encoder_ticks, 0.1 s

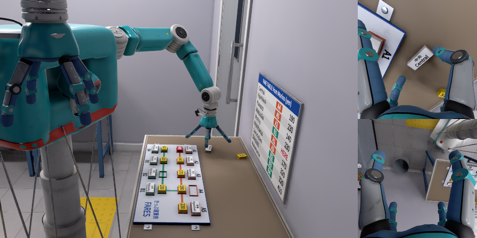R joints 93 86 -62 113 -64 104 156, 367 -329 1281, 0 -1 -100, 23 97 -1, 126, tips 0 -73 123, 72 0 123, 0 72 123, -72 0 123. L joints 60 84 -104 94 -88 41 122, 352 537 867, 0 0 -100, -20 98 0, 72, tips 0 43 123, 94 0 110, 0 -43 123, -96 0 109. Torso joints 569. Base. Camera 717 -666 1435, -36 86 -35, 92 40 3
3101,3028,1347,3339,1318,3233,3820,126,0,-73,123,72,0,123,0,72,123,-72,0,123,2725,3005,860,3113,1048,2514,3438,72,0,43,123,94,0,110,0,-43,123,-96,0,109,569,0,0,2048

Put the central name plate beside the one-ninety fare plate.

3101,3028,1347,3339,1318,3234,3820,126,0,-73,123,72,0,123,0,72,123,-72,0,123,2722,2998,863,3097,1057,2511,3449,72,0,43,123,97,0,108,0,-43,123,-95,0,109,569,0,0,2048
